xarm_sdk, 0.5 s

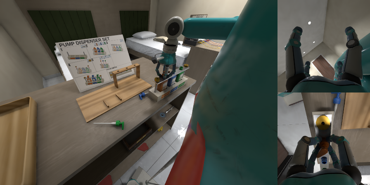R 290 -493 916, 0 -1 -100, 49 -87 1, 20, tips 0 -16 122, 17 0 122, 0 18 123, -17 0 122. L 228 105 1460, -71 -41 57, -59 79 -17, 126, tips 0 73 123, 73 0 123, 0 -73 123, -73 0 123. Base. Head -52 41. Camera 128 -66 1178, 47 -59 -66, -78 -62 0
right.set_servo_cartesian([290.2, -492.5, 915.9, 179.4, 0.1, 29.2])
right.set_gripper_position(136)
right.move_thumb(0.0, -16.0, 122.4)
right.move_index(16.7, 0.0, 122.2)
right.move_middle(0.0, 17.6, 122.5)
right.move_ring(-16.9, 0.0, 122.3)
left.set_servo_cartesian([228.4, 105.2, 1459.5, -17.0, -53.5, 50.7])
left.set_gripper_position(850)
left.move_thumb(0.0, 72.7, 123.1)
left.move_index(72.8, 0.0, 123.1)
left.move_middle(0.0, -72.8, 123.1)
left.move_ring(-72.8, 0.0, 123.1)
base.move(0.0, 0.0, 0.0)
head.move(-51.7, 41.4)

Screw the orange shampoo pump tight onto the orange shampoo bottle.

right.set_servo_cartesian([290.5, -492.3, 916.1, 179.4, 0.1, 29.5])
right.set_gripper_position(261)
right.move_thumb(0.0, -27.4, 122.3)
right.move_index(27.9, 0.0, 122.3)
right.move_middle(0.0, 28.1, 122.6)
right.move_ring(-28.4, 0.0, 122.4)
base.move(0.0, -0.1, 0.0)
head.move(-51.6, 41.3)
